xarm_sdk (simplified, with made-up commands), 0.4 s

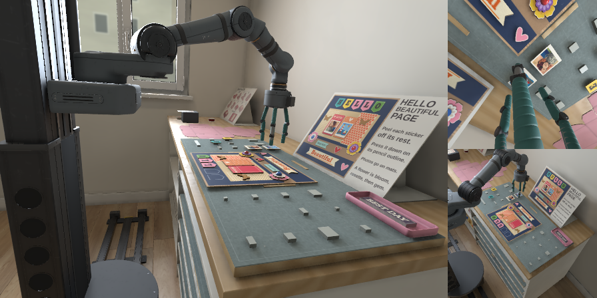R 667 82 58, 0 0 -100, -100 0 0, 83. Base. Camera 220 -791 251, 26 93 -25, 97 -25 7
arm.set_servo_cartesian([667.0, 81.9, 58.1, 179.8, -0.1, -90.2])
arm.set_gripper_position(550)
base.move(0.0, 0.0, 0.0)

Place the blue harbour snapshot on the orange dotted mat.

arm.set_servo_cartesian([665.7, 82.5, 50.9, 179.9, 0.0, -89.6])
arm.set_gripper_position(497)
base.move(0.0, 0.1, 0.0)
